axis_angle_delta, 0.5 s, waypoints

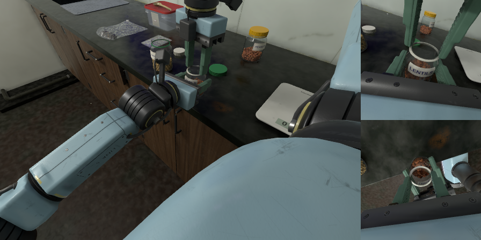R 336 -373 128, 0 0 -100, -99 11 0, 43. L 337 -382 82, 13 -97 -20, -99 -13 1, 59. Camera 77 -56 362, 48 -48 -74, -71 -71 0

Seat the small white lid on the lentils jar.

right position: 0.0 0.0 0.1; gripper: 7.1
left position: 0.0 0.0 0.0; rotation: -0.12 0.14 -0.98 0.3; gripper: 4.9
